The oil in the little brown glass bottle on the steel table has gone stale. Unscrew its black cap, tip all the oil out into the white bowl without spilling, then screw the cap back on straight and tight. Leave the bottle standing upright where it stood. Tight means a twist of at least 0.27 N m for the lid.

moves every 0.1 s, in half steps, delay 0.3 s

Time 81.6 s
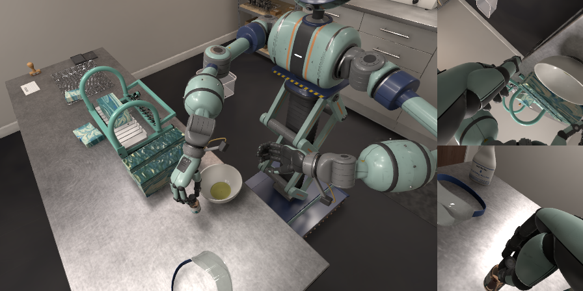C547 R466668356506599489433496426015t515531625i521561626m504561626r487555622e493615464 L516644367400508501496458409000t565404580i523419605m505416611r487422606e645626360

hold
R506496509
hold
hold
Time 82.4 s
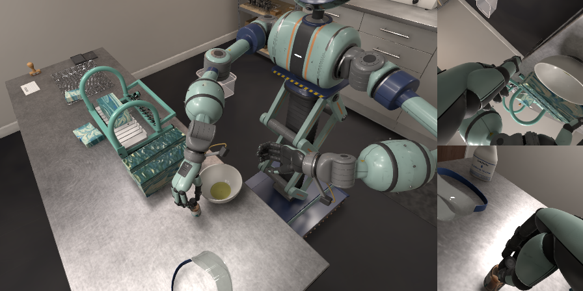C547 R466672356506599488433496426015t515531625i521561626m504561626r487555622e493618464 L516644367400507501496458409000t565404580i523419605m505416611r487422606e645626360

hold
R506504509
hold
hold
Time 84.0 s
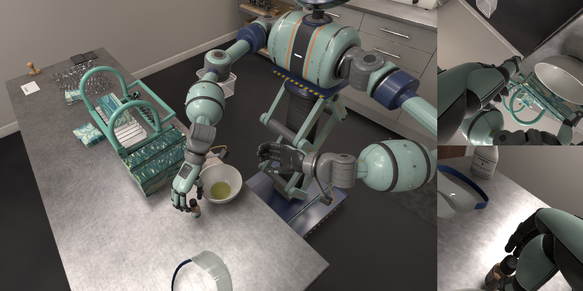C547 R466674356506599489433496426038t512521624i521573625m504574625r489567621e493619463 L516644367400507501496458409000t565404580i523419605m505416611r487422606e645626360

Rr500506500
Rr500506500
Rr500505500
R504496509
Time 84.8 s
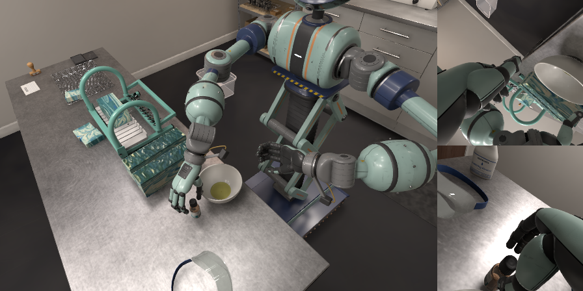C547 R466674356506599489433495426044t512521624i521580625m504581625r488580622e493619463 L516644366400507501496458409000t565404580i523419605m505416611r487422606e645626360

R506490509
R504482509
R507468513
R510448516
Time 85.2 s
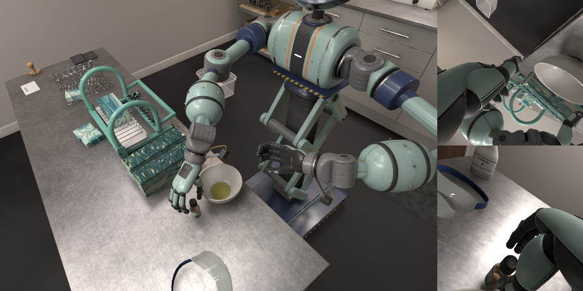C547 R466673356506599489433496426044t512521624i521580625m504581625r488581622e493619464 L516644367400507501496458409000t565404580i523419605m505416611r487422606e645626360

R511434522
R515426531e488484511
R519420539e481482517
R520426545
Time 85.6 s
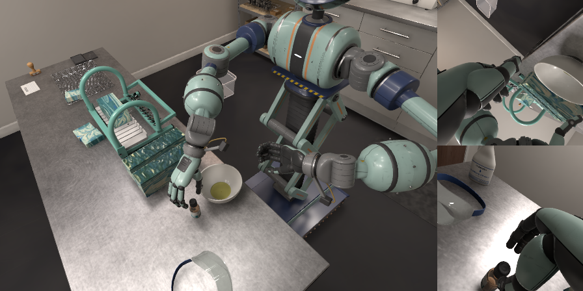C547 R467663358506599488433495426044t512521624i521580625m504581625r488581622e491612466 L516644366400507501496458409000t565404580i523419605m505416611r487422606e645626360

R521432547
R523444546
R519458539
R514472528
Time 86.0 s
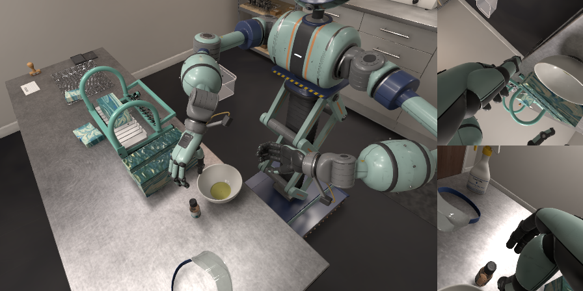C547 R471647366506599488433495426044t512521624i521580625m504581625r488581622e483604475 L516644367400507501496458409000t565404580i523419605m505416611r487422606e645626360

R510486516
hold
hold
hold
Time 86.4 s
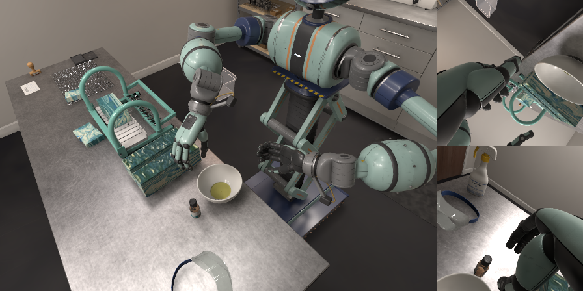C547 R473641372506599488433495426044t512521624i521580625m504581625r488581622e480600479 L516644367400507501496458409000t565404580i523419605m505416611r487422606e645626360

hold
hold
hold
R503500503
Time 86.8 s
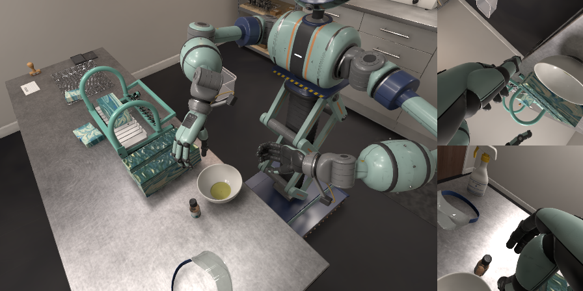C547 R473641372506599488433495426044t512521624i521580625m504581625r488581622e480599480 L516644366400508501496458409000t565404580i523419605m505416611r487422606e645626360

hold
hold
hold
hold
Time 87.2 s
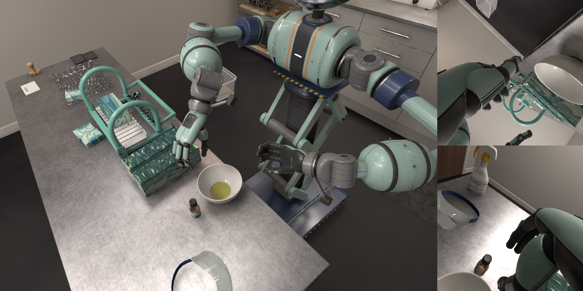C547 R473641372506599488433495426044t512521624i521580625m504581625r488581622e480600480 L516644367400507501496458409000t565404580i523419605m505416611r487422606e645626360

hold
hold
hold
hold
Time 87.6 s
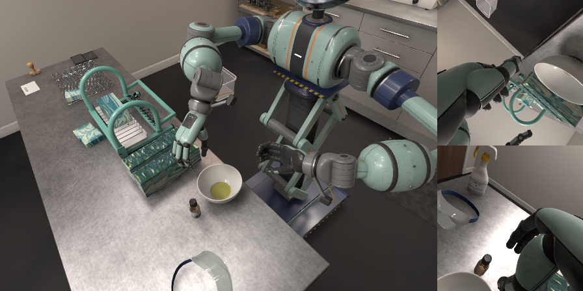C547 R473641372506599488433495426044t512521624i521580625m504581625r488581622e480600480 L516644367400507501496458409000t565404580i523419605m505416611r487422606e645626360

hold
hold
hold
hold
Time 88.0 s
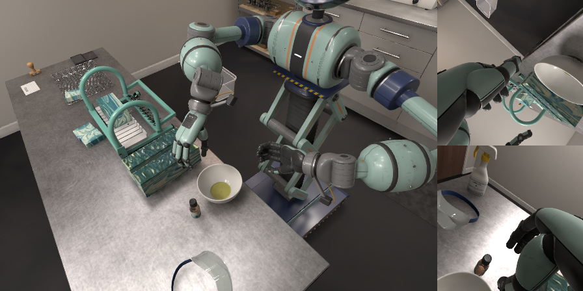C547 R473641372506599488433495426044t512521624i521580625m504581625r488581622e480600480 L516644367400507501496458409000t565404580i523419605m505416611r487422606e645626360

hold
hold
hold
hold
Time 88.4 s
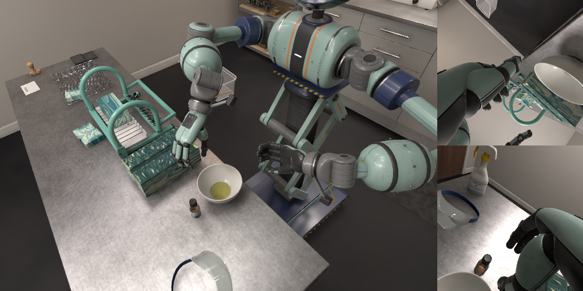C547 R473641372506599488433495426044t512521624i521580625m504581625r488581622e480600480 L516644367400507501496458409000t565404580i523419605m505416611r487422606e645626360

hold
hold
hold
hold
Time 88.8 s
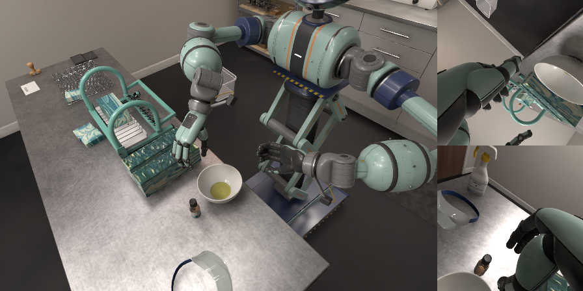C547 R473641372506599488433495426044t512521624i521580625m504581625r488581622e480600480 L516644367400507501496458409000t565404580i523419605m505416611r487422606e645626360

done
